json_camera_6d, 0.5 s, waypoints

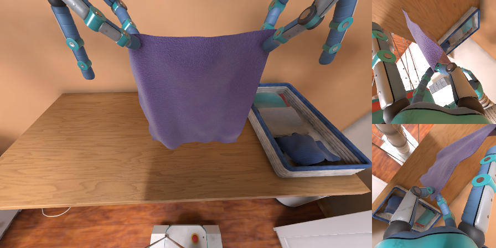R 111 -111 178, -37 62 69, -1 -75 67, 0, tips 0 -6 122, 98 0 106, 0 7 121, -98 0 106. L -70 -113 175, 62 53 58, 0 -74 68, 0, tips 0 6 122, 98 0 107, 0 -7 122, -99 0 106. Base. Head 0 48. Camera 355, 0 -67 -74
{"right": {"position": [0.111, -0.111, 0.178], "rotation": [-0.928, -0.241, -0.283, -0.010, -0.746, 0.666], "gripper": 0.000, "thumb": [0.000, -0.006, 0.122], "index": [0.098, 0.000, 0.106], "middle": [0.000, 0.007, 0.121], "ring": [-0.098, 0.000, 0.106]}, "left": {"position": [-0.070, -0.113, 0.175], "rotation": [-0.783, 0.420, 0.458, -0.001, -0.738, 0.675], "gripper": 0.000, "thumb": [0.000, 0.006, 0.122], "index": [0.098, 0.000, 0.107], "middle": [0.000, -0.007, 0.122], "ring": [-0.099, 0.000, 0.106]}, "base": [0.000, 0.000, 0.000], "head": [0.001, 0.838]}

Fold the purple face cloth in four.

{"right": {"position": [0.110, -0.111, 0.179], "rotation": [-0.928, -0.240, -0.284, -0.011, -0.746, 0.666], "gripper": 0.000, "thumb": [0.000, 0.002, 0.117], "index": [0.100, 0.000, 0.105], "middle": [0.000, -0.002, 0.117], "ring": [-0.098, 0.000, 0.106]}, "left": {"position": [-0.071, -0.114, 0.175], "rotation": [-0.783, 0.419, 0.459, -0.001, -0.739, 0.674], "gripper": 0.000, "thumb": [0.000, 0.000, 0.119], "index": [0.099, 0.000, 0.106], "middle": [0.000, 0.002, 0.116], "ring": [-0.099, 0.000, 0.106]}, "base": [0.000, 0.000, 0.000], "head": [0.002, 0.838]}
